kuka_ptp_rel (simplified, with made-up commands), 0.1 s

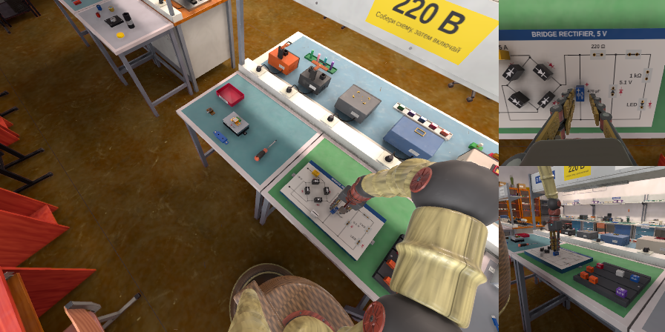R joints -26 32 39 88 1 21 14, 510 232 84, -1 0 -100, 20 -98 0, 32. Torso joints 383. Base. Camera 16 248 1054, 26 37 -89, 82 -57 0

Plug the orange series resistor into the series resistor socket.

PTP_REL {A1 1.17, A2 -1.02, A3 0.03, A4 0.78, A5 -0.06, A6 0.13, A7 -4.93}
GRIP(40.3)
